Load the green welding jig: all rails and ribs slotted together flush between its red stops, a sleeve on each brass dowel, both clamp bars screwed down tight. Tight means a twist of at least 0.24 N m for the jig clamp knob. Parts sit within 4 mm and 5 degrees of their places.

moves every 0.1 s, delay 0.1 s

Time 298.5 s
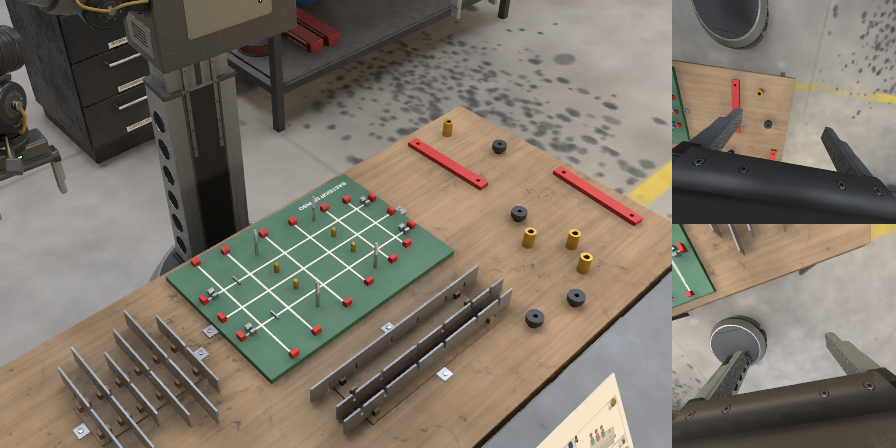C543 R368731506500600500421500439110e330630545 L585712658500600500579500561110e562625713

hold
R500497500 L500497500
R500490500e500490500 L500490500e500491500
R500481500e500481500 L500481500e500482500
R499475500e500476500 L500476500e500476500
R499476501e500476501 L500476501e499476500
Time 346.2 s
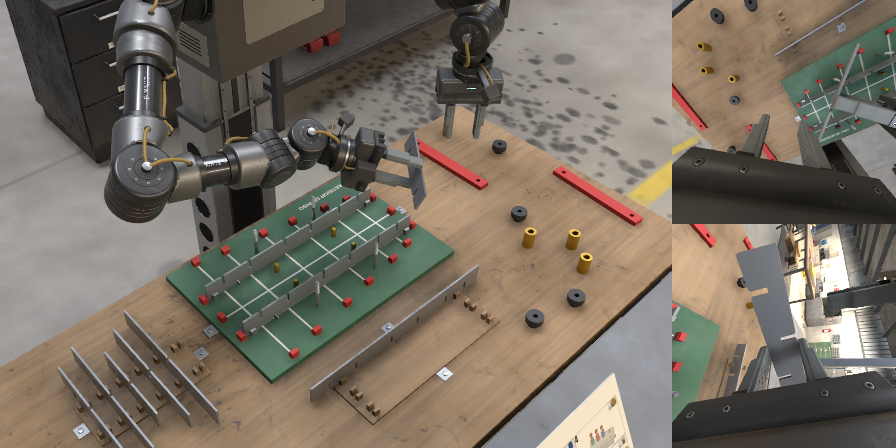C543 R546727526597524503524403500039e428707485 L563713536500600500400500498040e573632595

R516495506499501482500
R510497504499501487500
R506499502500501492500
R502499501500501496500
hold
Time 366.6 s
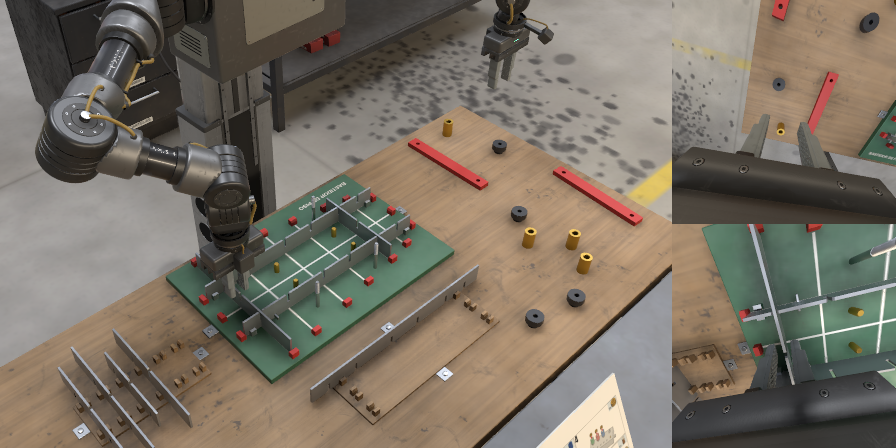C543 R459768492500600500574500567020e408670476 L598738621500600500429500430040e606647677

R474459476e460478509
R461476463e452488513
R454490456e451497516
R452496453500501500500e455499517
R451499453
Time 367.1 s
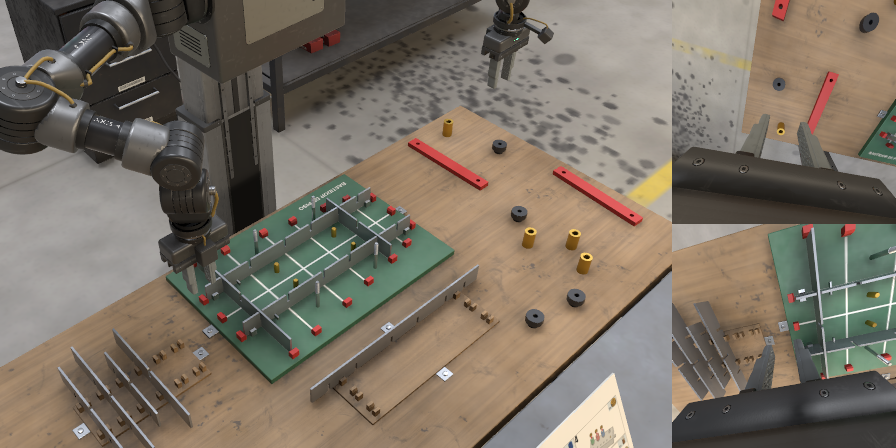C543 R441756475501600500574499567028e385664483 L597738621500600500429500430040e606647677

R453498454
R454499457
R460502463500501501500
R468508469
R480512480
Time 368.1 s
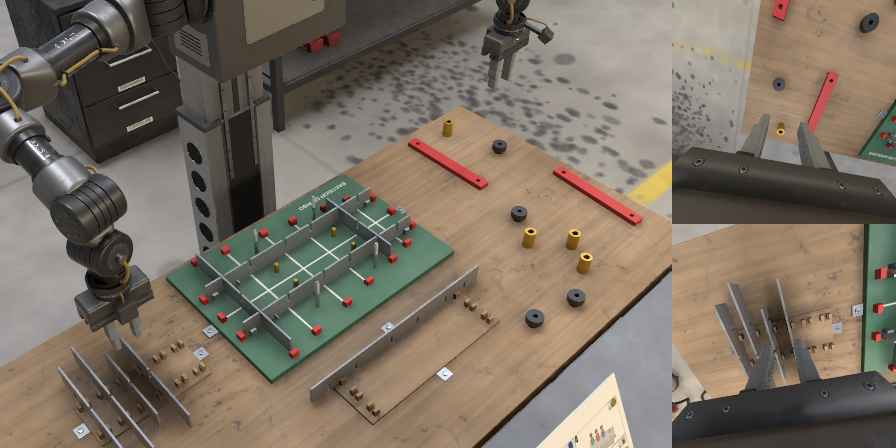C543 R417760452500600500575500566028e375666488 L598738621500600500429500430040e606647677

hold
R506511498
R511522496500499500500
R514531495
R514534494e525509487
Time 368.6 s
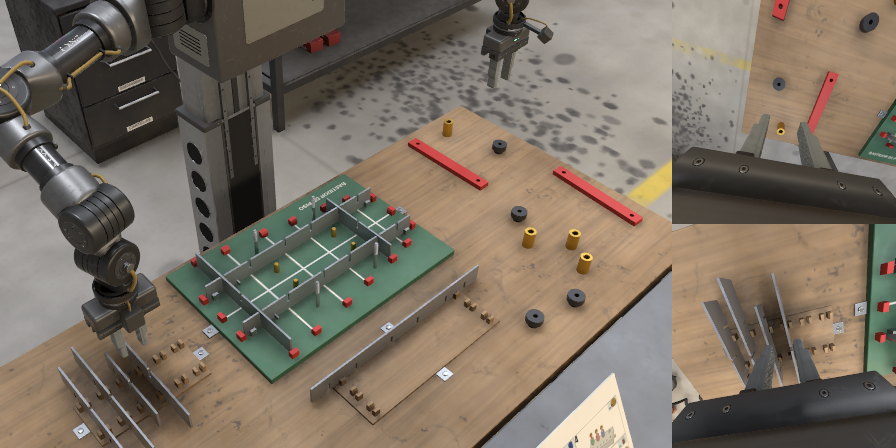C543 R421767451500600500574500567028e380668485 L597738621500600500429500430040e606647677

R510533496
R505528499
R501521501
R500515501
R499508500
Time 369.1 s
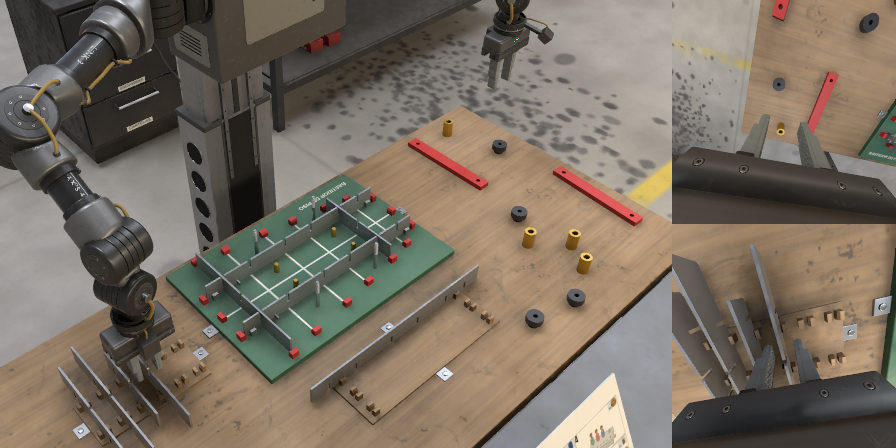C543 R423780450500600500574500567028e387673482 L597738621500600500429500430040e606647677

hold
hold
R500499500500499500472
hold
hold
hold
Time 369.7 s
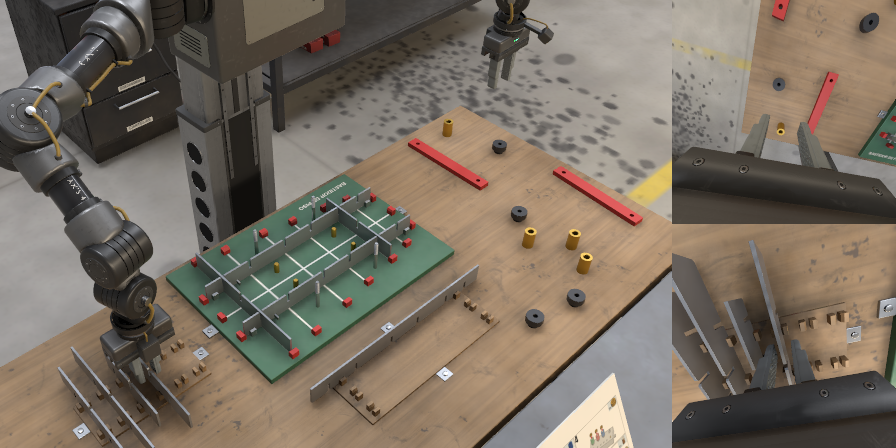C543 R423781450500600500574500568007e388673482 L598738621500600500429500430040e606647677

hold
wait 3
R500489500
R500476500
R501456500
R503444504
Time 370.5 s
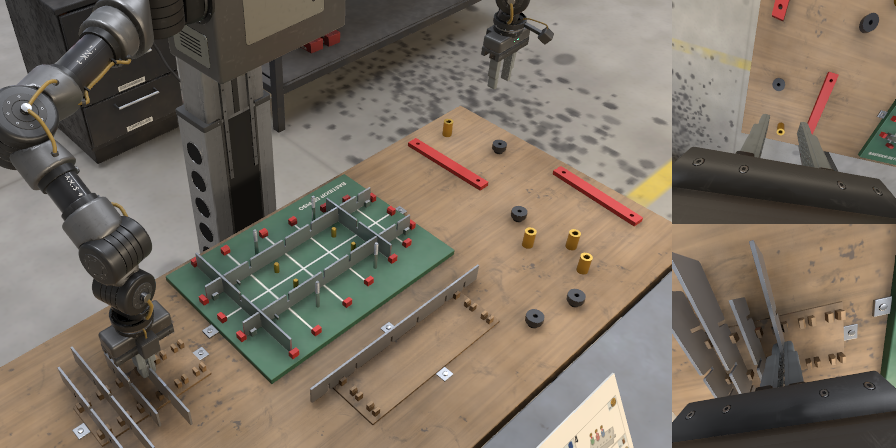C543 R423775450500600500574500568004e384670483 L598738621500600500429500430040e606647677

R515446516
R528461531
R539480541e511490496
R546492547
R548498550
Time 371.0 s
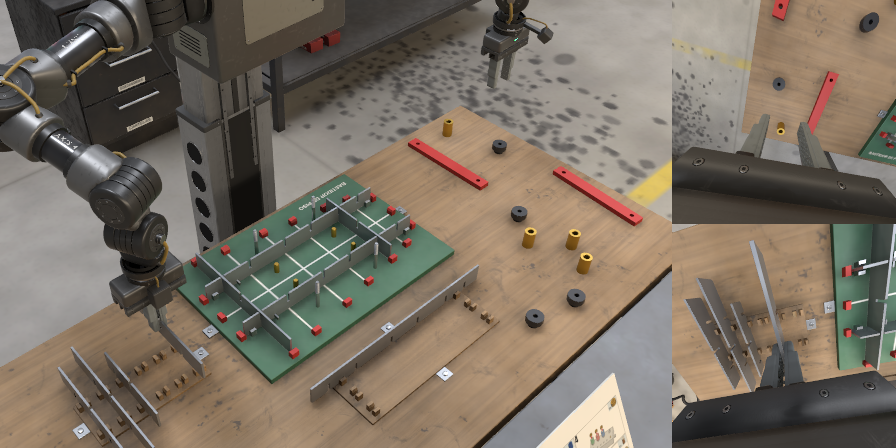C543 R434756462500600500574500567004e385664483 L597738621500600500429500430040e606647677

R547499551
R546499550
R546499550e549498487
R547499550e556497488
R547499550500500500500e564498491
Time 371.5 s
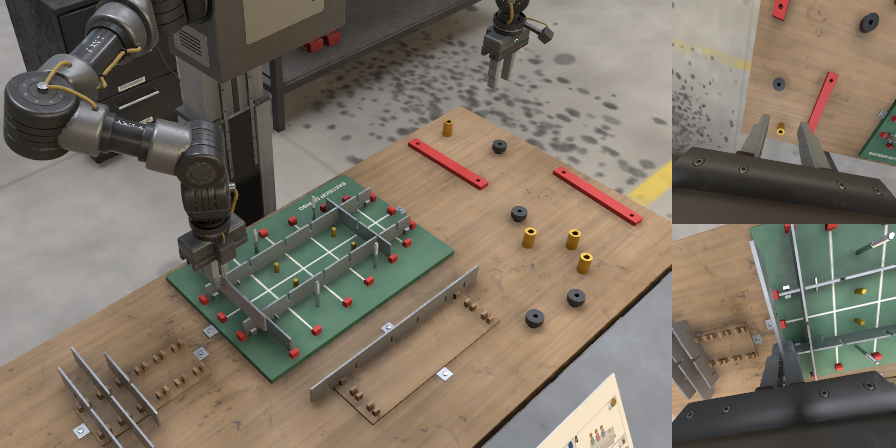C543 R458756487500600500574500567004e407663476 L597738621500600500429500430040e606647677

R546499550e568499495
R546499550
R543501548
R539505543e567497510
R529513531e553500511
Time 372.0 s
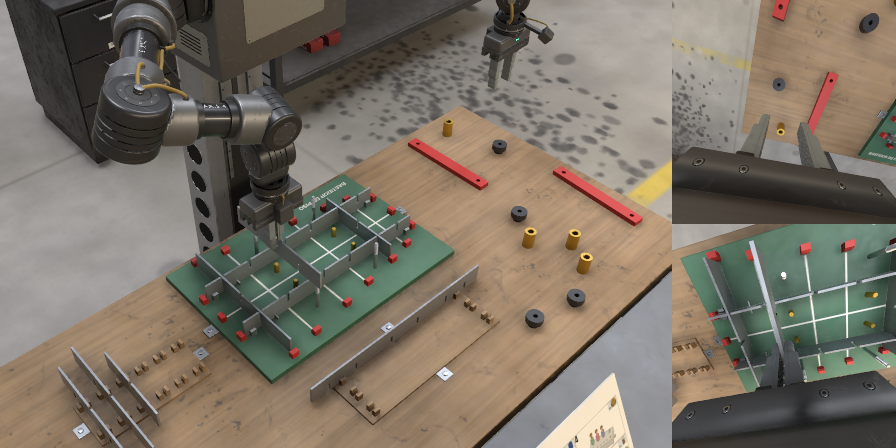C543 R480757511500600500574500567004e442663477 L598738621500600500429500430040e606647677

R519521519e534509508
R508521509
R502515503
R499507500
hold
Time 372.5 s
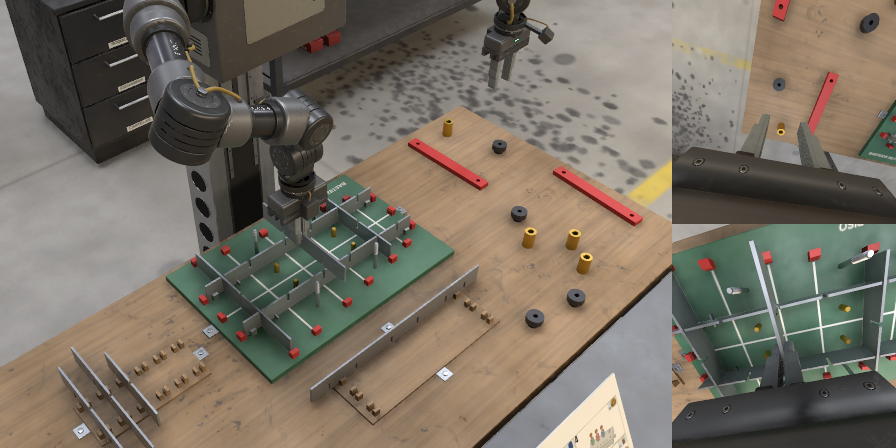C543 R487766519500600500574500567004e451668480 L598738621500600500429500430040e606647677

hold
hold
hold
hold
R500507500
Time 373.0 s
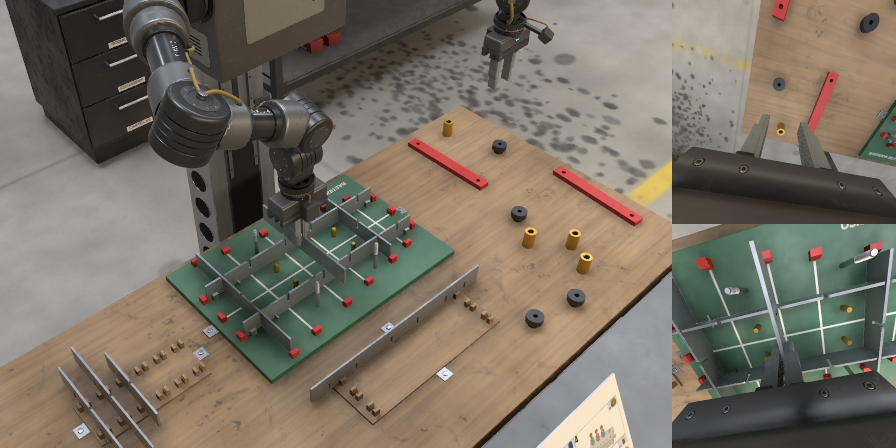C543 R488766519500600500574500567004e451668480 L598738621500600500429500430040e606647677

R500515501
R500520502
R500519501
R500518500
R499515500
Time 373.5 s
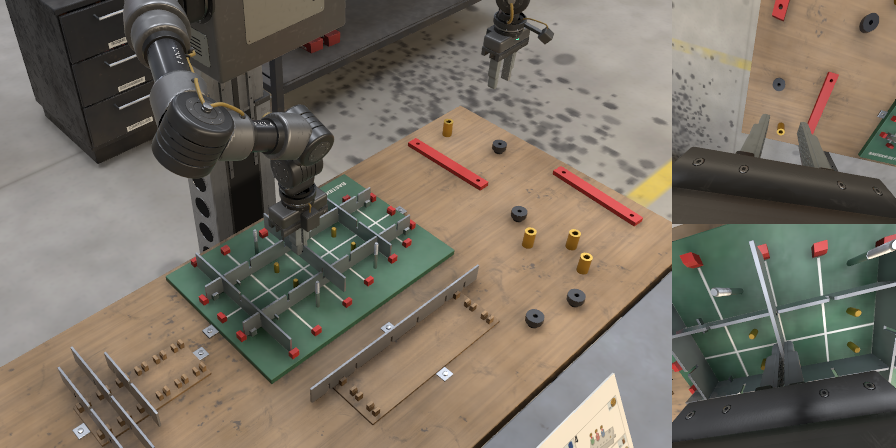C543 R488774519500600500574500567004e452676480 L598738621500600500429500430040e606647677

R500512500
R500510501
hold
hold
R500500500
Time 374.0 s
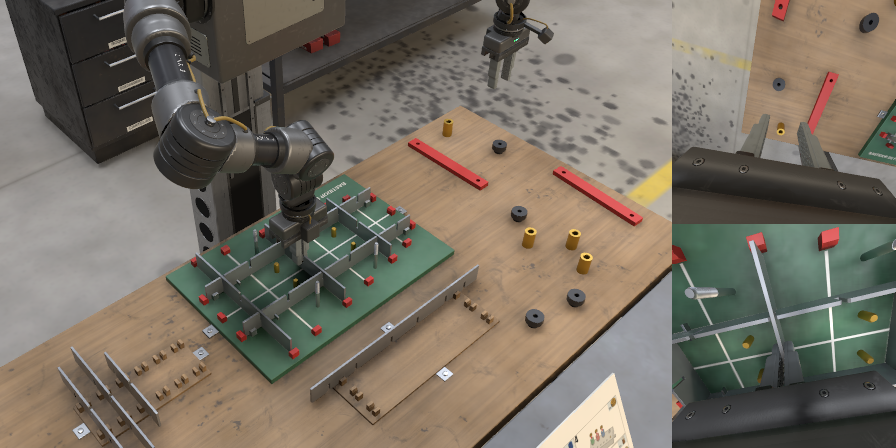C543 R488779519500600500574500567004e452679481 L598738621500600500429500430040e606647677

hold
hold
R500500500500500500516
hold
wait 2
R500494500
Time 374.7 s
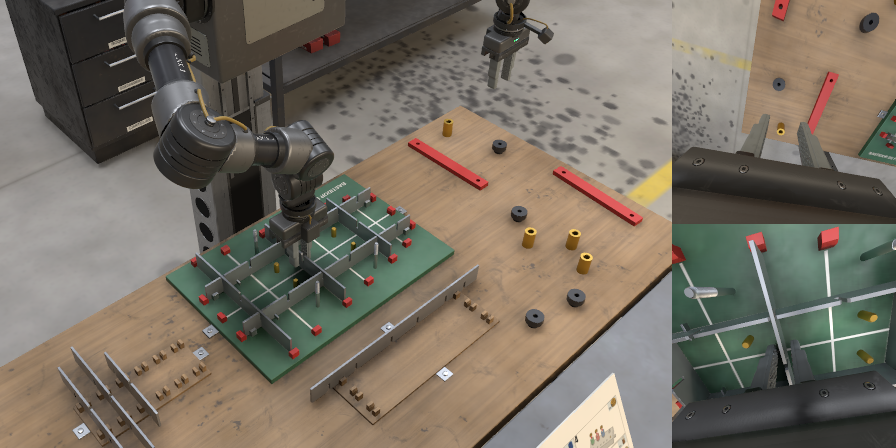C543 R488779519500600500574500567020e452679481 L598738621500600500429500430040e606647677

R499483500
R499465499
R497447498e494458495
R487446487500500500508e478455493
R470461472e452467489
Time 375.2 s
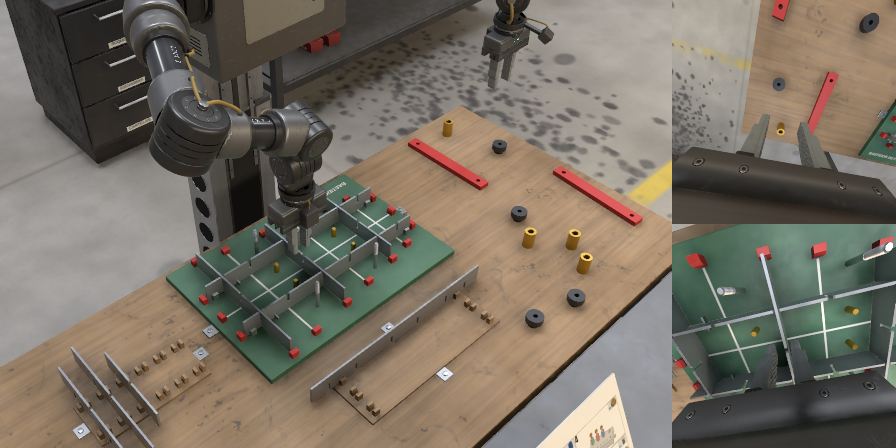C543 R487763518500600500574500567020e448665479 L598738621500600500429500430040e606647677

R455481459e430482488
R448493453
R447498451
R448500452500501500500
R449498452
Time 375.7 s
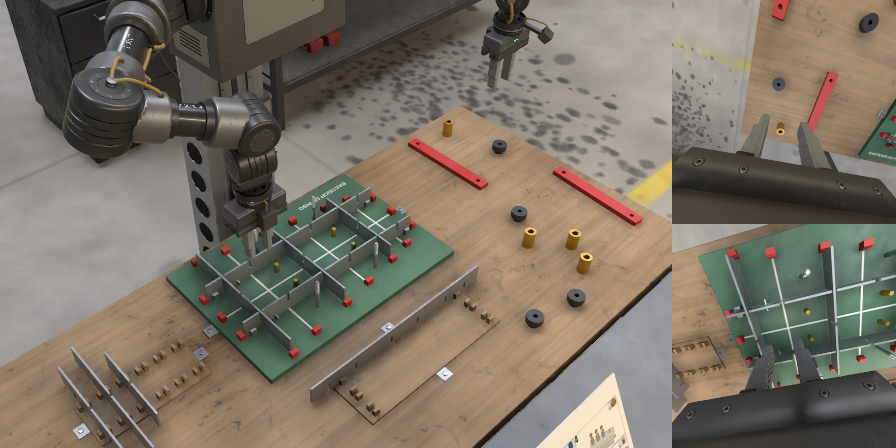C543 R464756497500600501574499567028e410661476 L597738621500600500429500430040e606647677

R449498452
R449499452e444502517
R448500452e451501518
R449499452e460503517
R449498452e467504516
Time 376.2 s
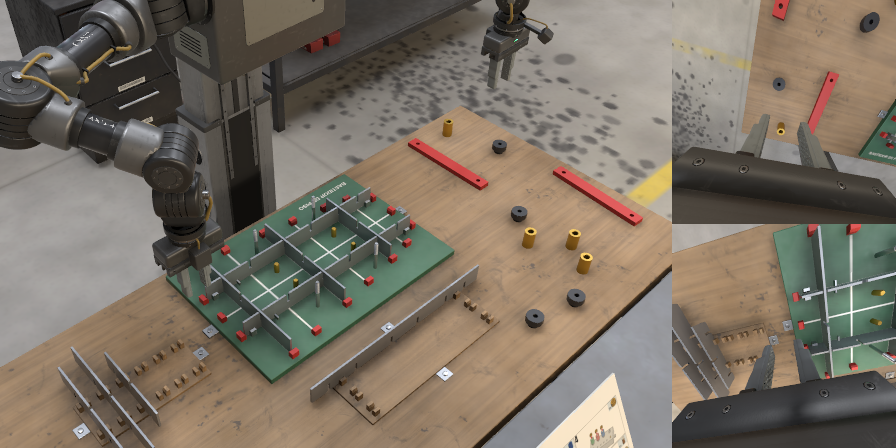C543 R439755473501600501574499567028e382662484 L597738621500600500429500430040e606647677

R449499452
R452500455
R457502459499501501500
R465508466
R477512477
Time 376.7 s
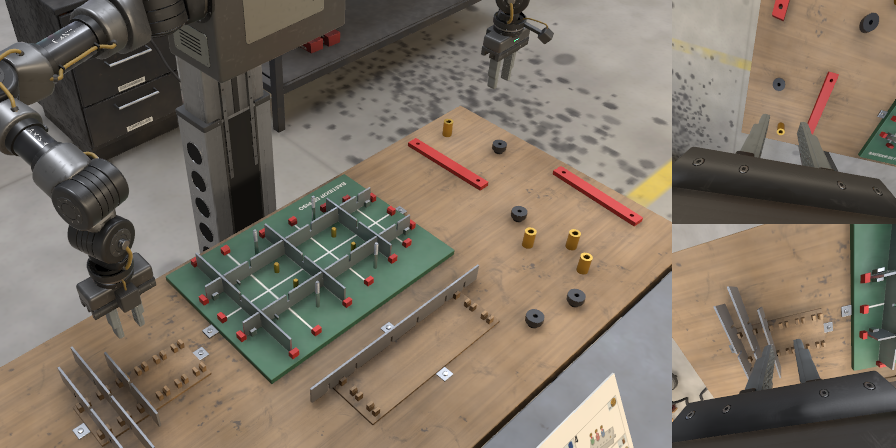C543 R415756451501600501575499566028e373664489 L597738621500600500429500430040e606647677

R489513488
R497509496
R500505500
hold
R501500500
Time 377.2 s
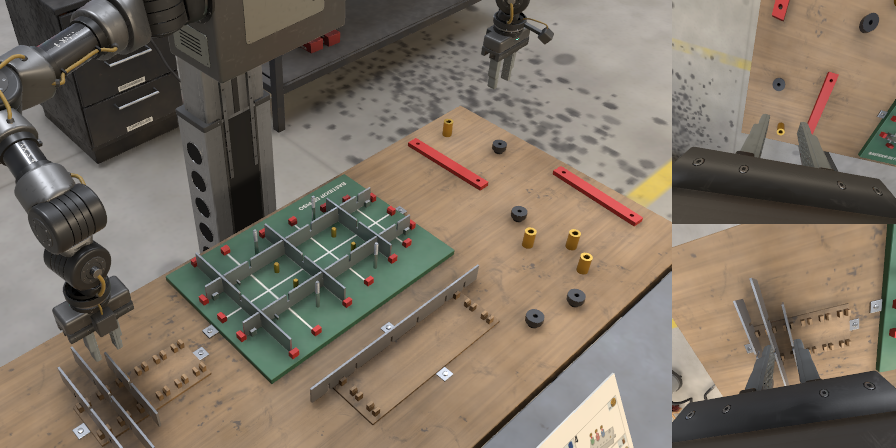C543 R410760446500600500575500566028e374665488 L598738621500600500429500430040e606647677

hold
hold
hold
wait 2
R501500500
hold
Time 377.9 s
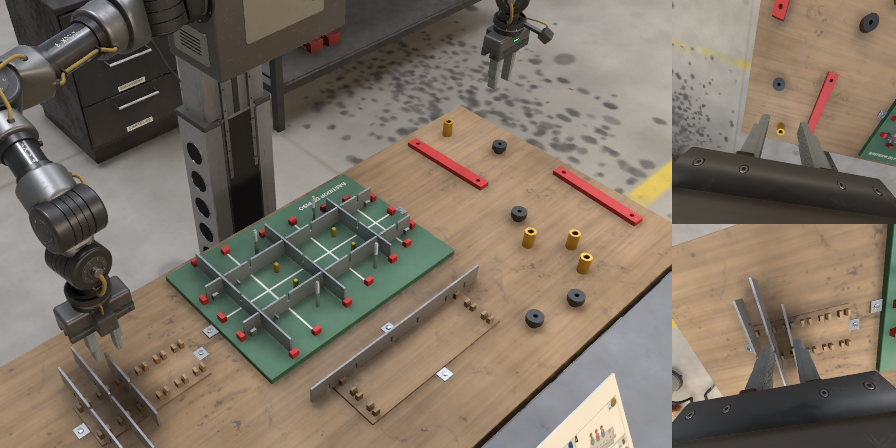C543 R410760446500600500575500566028e375665488 L598738621500600500429500430040e606647677

hold
hold
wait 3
R504510498500499500500
R509520496
R513530494
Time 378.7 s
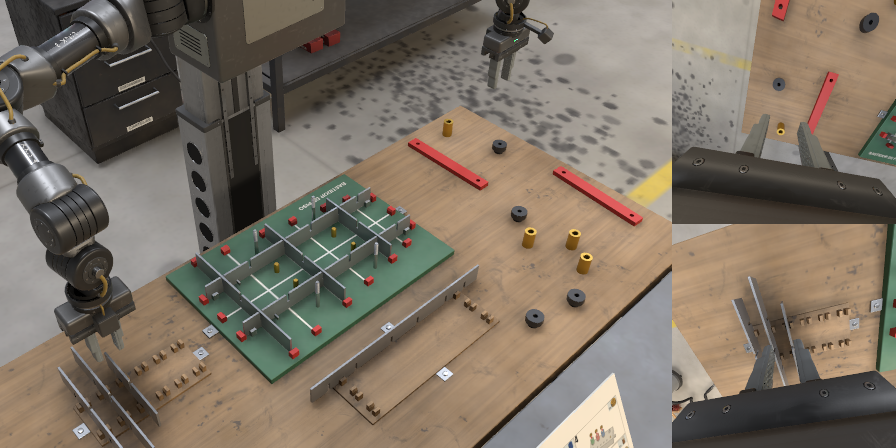C543 R412763446500600500575500567028e377666487 L597738621500600500429500430040e606647677

R513535493500499500500
R509533496
R504528499
R500521500
R499515500
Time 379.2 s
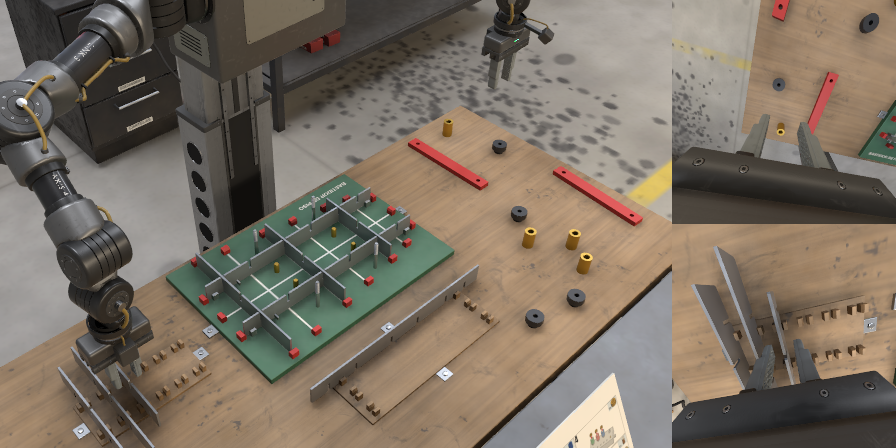C543 R416778444500600501574500567028e386672483 L598738621500600500429500430040e606647677

R500508500
hold
hold
R500500501500500500472
hold
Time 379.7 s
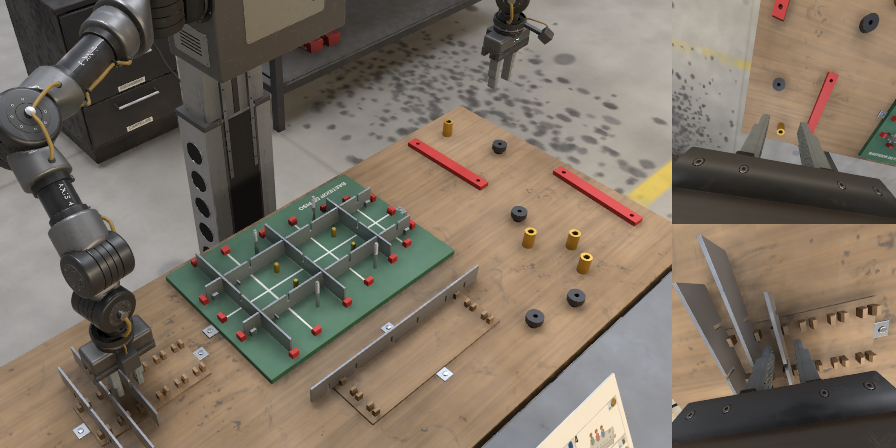C543 R416781444500600500574500567028e387673482 L598738621500600500429500430040e606647677

hold
hold
hold
hold
R500488500
R500474500
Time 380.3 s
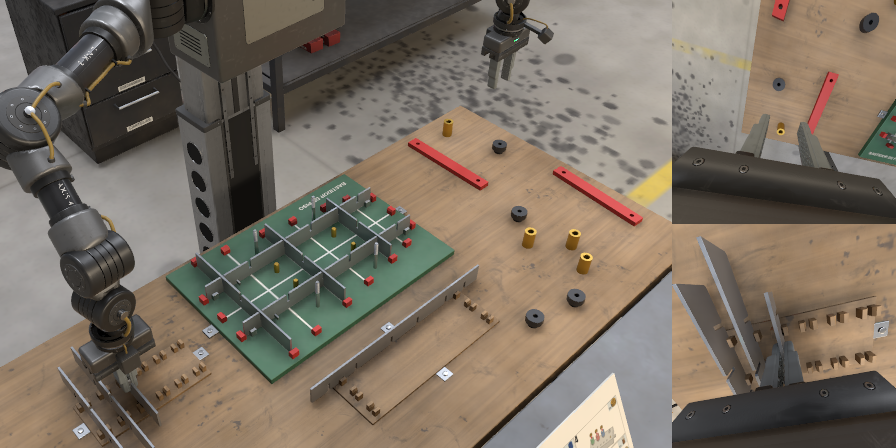C543 R416780444500600500574500567004e386672483 L598738621500600500429500430040e606647677

R501454500
R504442504
R517447518
R532463533
R544483544
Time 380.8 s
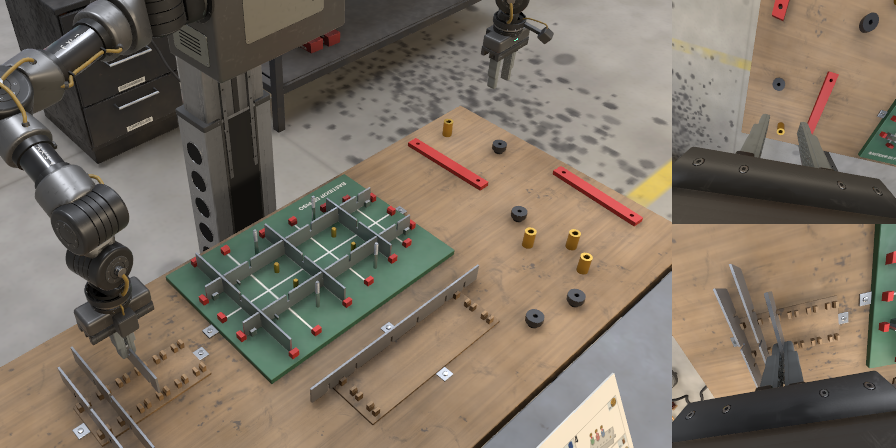C543 R422758450500600500574500567004e379665486 L597738621500600500429500430040e606647677

R549494548e515495493
R550499549e525495489
R550499550e531496487
R550499552e538498486
R550500551e543498485
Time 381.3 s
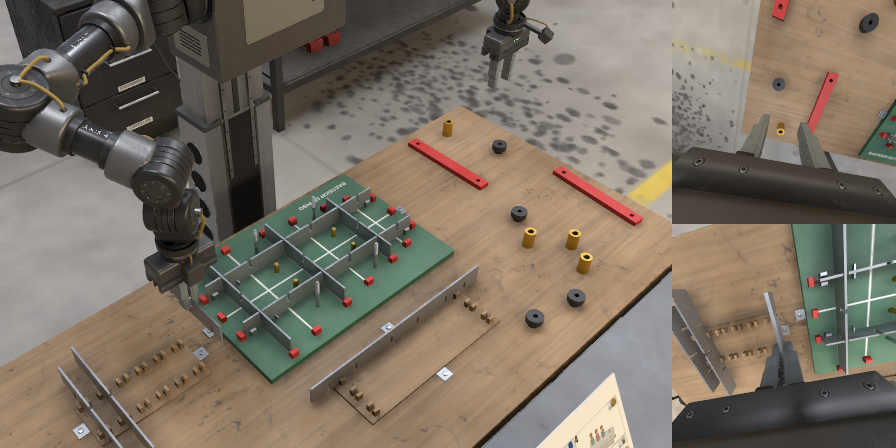C543 R446756474500600500574500567004e392663480 L597738621500600500429500430040e606647677

R550499550e550498486
R550499551e558500488
R549499550e563500491
R549499550e570498496
R549500550
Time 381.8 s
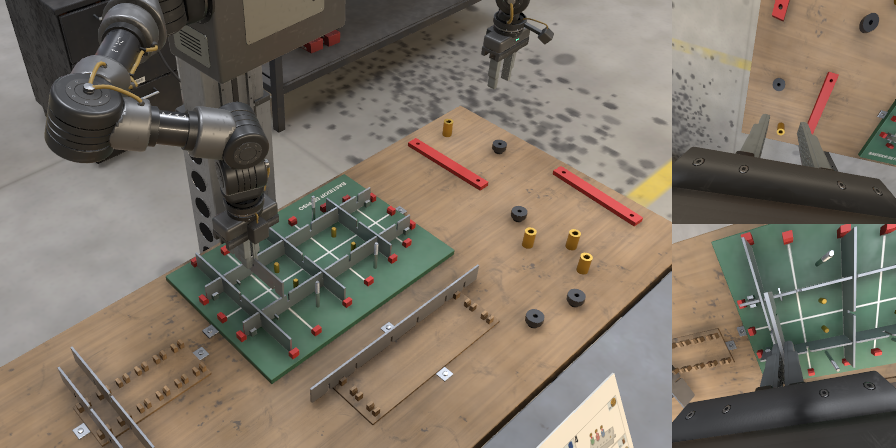C543 R471756499500600500574500567004e422662475 L598738621500600500429500430040e606647677

R549499550
R550499550e578494514
R549499550e578490521
R549499549e574494527
R548499549e567499530
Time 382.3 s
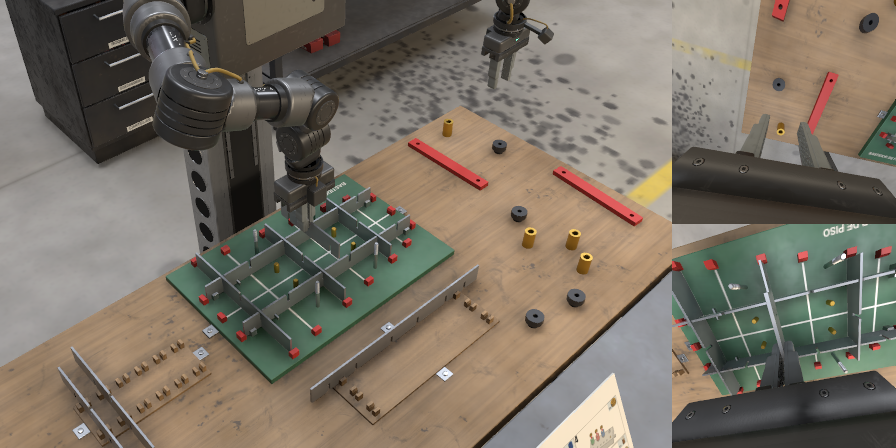C543 R496756524500600500574500567004e460660483 L598738621500600500429500430040e606647677

R548499549e564502536
R548499548e559501539
R547501548
R543503543
R533513533
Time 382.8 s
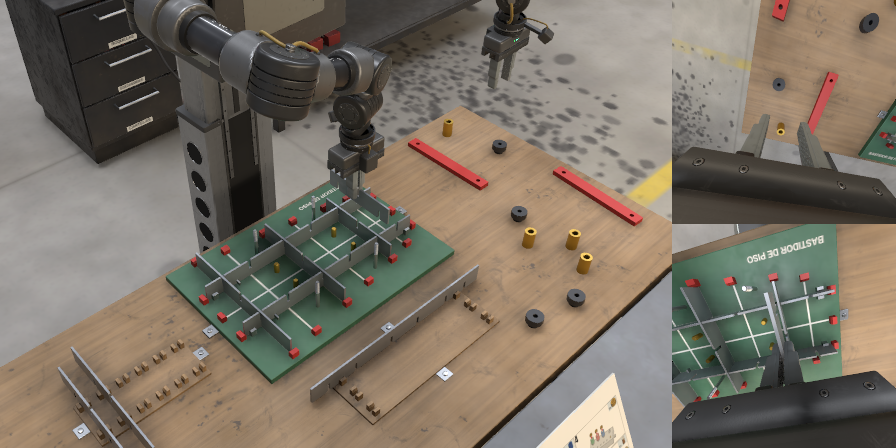C543 R519757548499600500574500567004e489662503 L598738621500600500429500430040e606647677

R521522521
R509522509
R502516502
R499507500
R499502500
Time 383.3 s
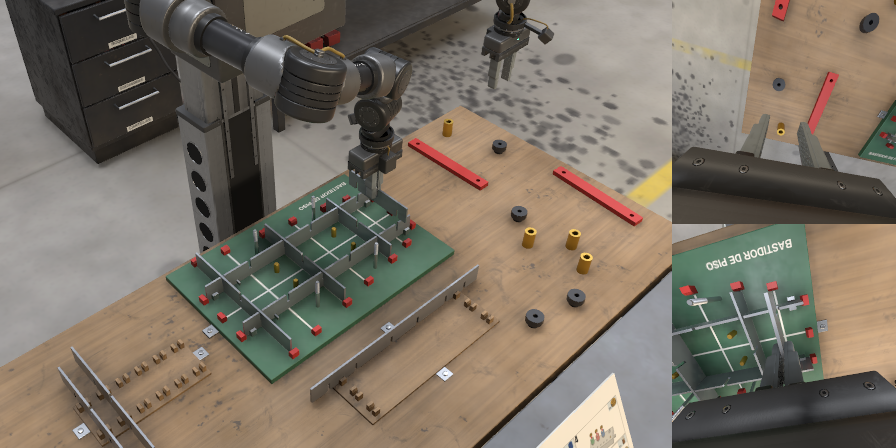C543 R525766554500600500574500567004e495670509 L598738621500600500429500430040e606647677

hold
hold
hold
hold
hold
hold
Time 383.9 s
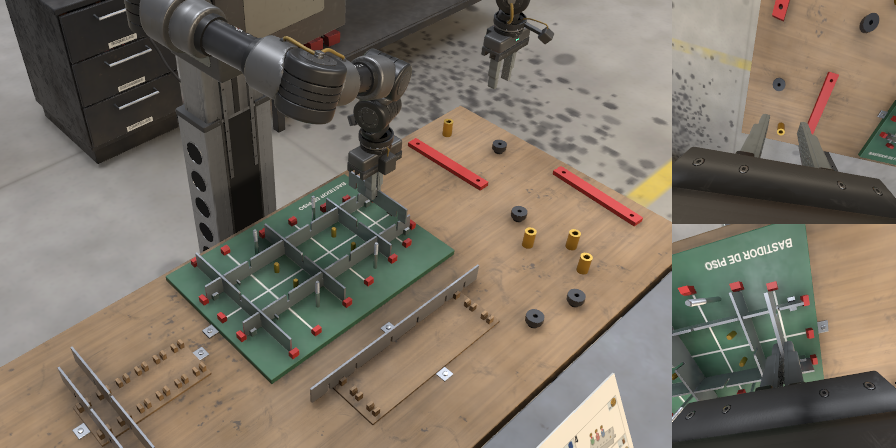C543 R525766554500600500574500567004e495670509 L598738621500600500429500430040e606647677

hold
hold
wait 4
R499508500
R499516499
R499521500
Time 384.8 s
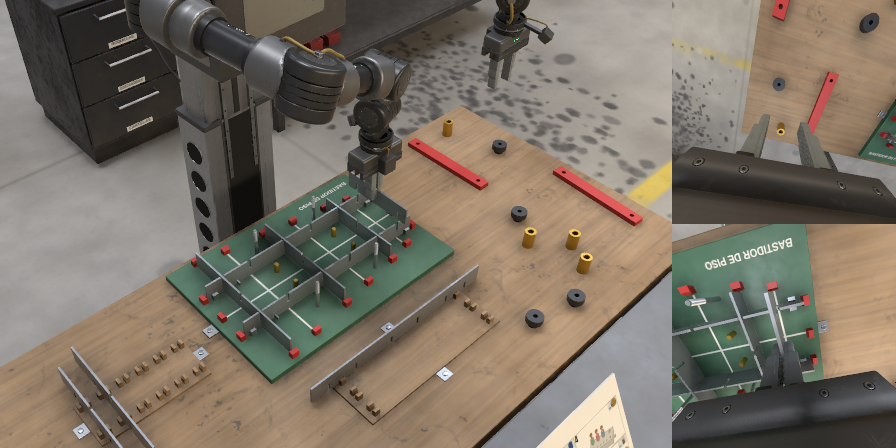C543 R525768554500600500574500567004e495672509 L598738621500600500429500430040e606647677

R501520500
R500519500
R500516500
R499513500
R500509500
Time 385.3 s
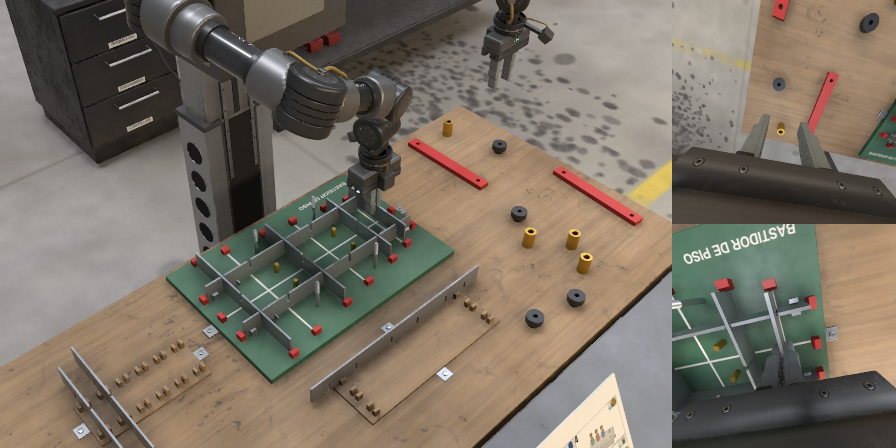C543 R525777554500600500574500567004e495679510 L598738621500600500429500430040e606647677

R500505500
R499502500
hold
hold
R499501500499500500516
hold
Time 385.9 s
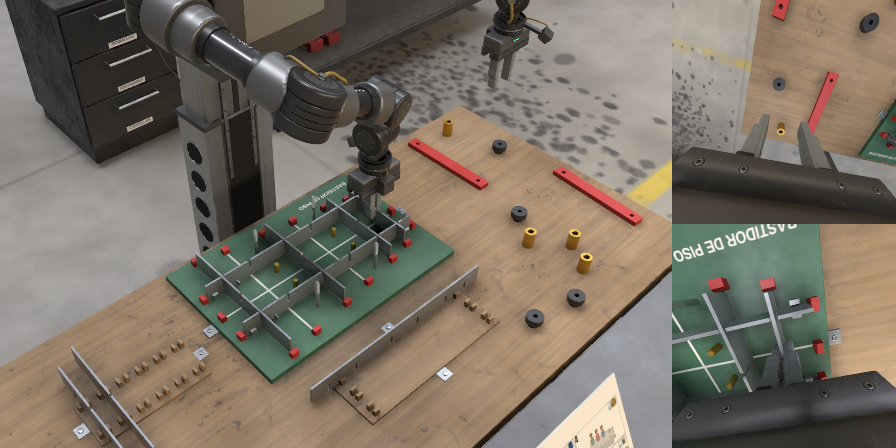C543 R525779554500600500574500567004e495680510 L598738621500600500429500430040e606647677

hold
hold
R500500500
hold
R500493500
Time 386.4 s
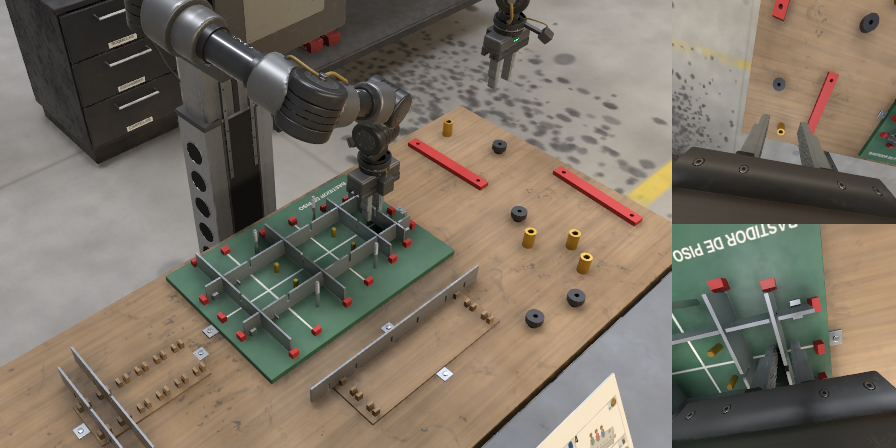C543 R525779554500600500574500567020e495680511 L598738621500600500429500430040e606647677

R500482500
R499464499e499469493
R497446497
R486445487500500500508
R468462471
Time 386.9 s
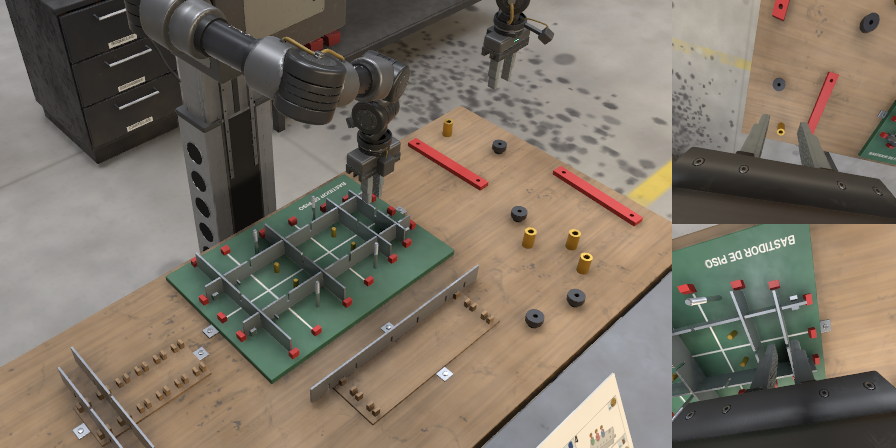C543 R523761552501600499574500567020e493666507 L598738621500600500429500430040e606647677

R453481457
R448494451
R446498449e439493457
R446499451e434493461
R446499452
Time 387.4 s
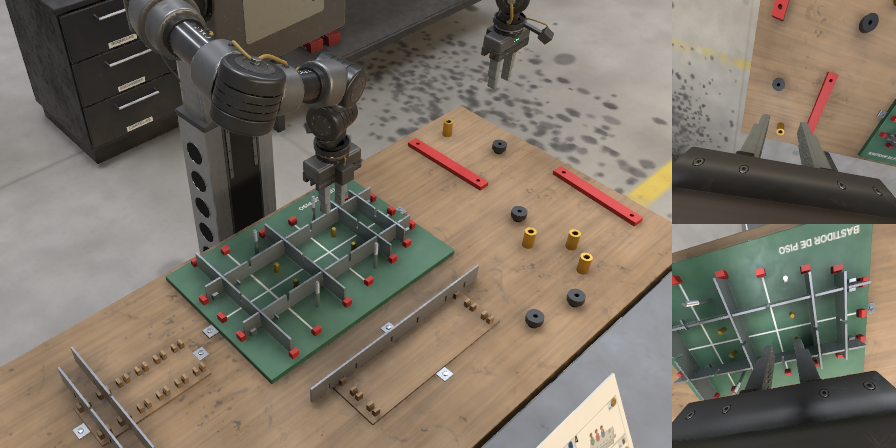C543 R499756529501600500574499567028e466660486 L598738621500600500429500430040e606647677

R446500452
R446499451
R446499450
R447499450e420496492
R447499451500501500500
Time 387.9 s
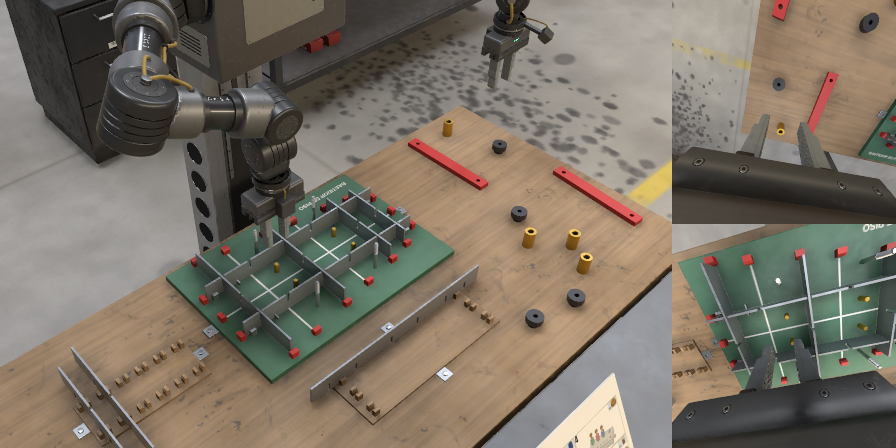C543 R472755504501600500574500567028e426660475 L597738621500600500429500430040e606647677

R448499452
R448499452
R447500450
R447500451e443501517
R448499451e453501518
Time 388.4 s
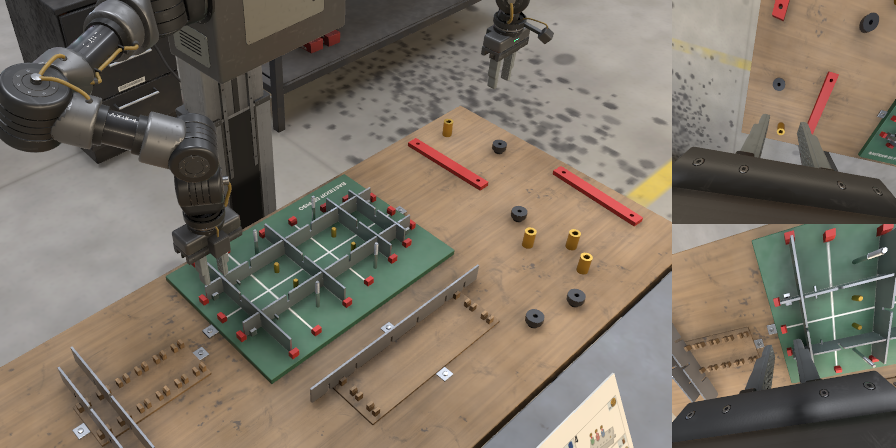C543 R445755480501600500574499567028e390661481 L597738621500600500429500430040e606647677

R448499451
R448500452
R447499451
R448499452
R450499453
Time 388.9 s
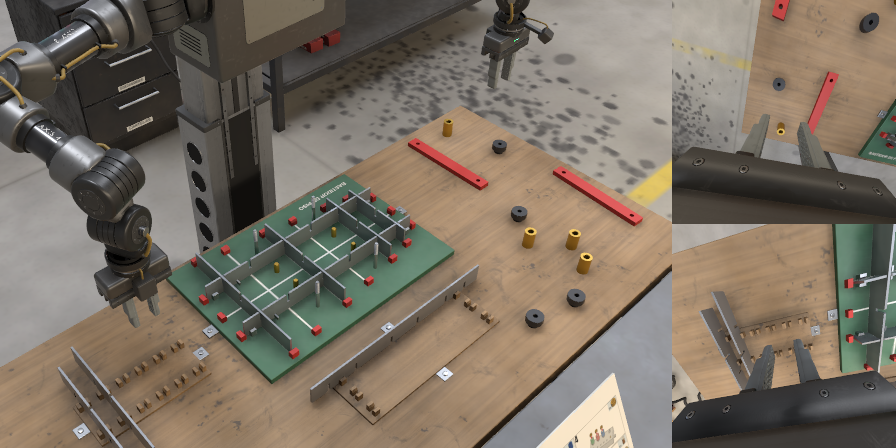C543 R419755455501600501574499567028e373663489 L597738621500600500429500430040e606647677

R455502457
R464508465
R477512477499500501500
R489513488
R497510495
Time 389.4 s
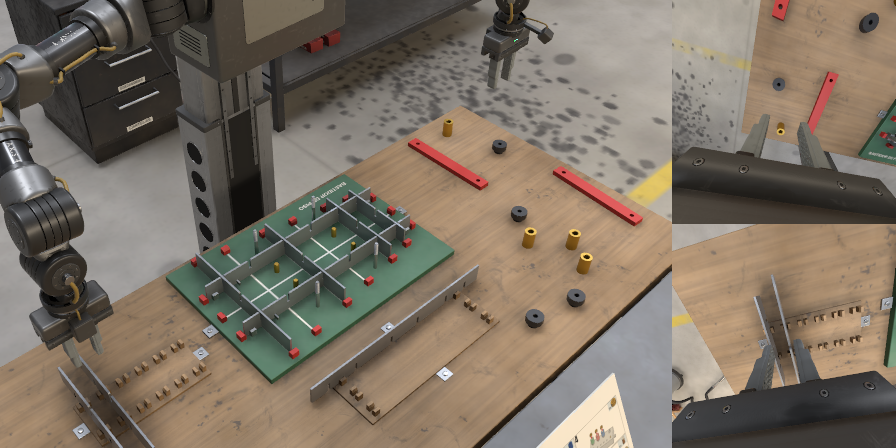C543 R403759440501600500575499567028e374665488 L597738621500600500429500430040e606647677

hold
hold
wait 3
R501500500
hold
R501500500
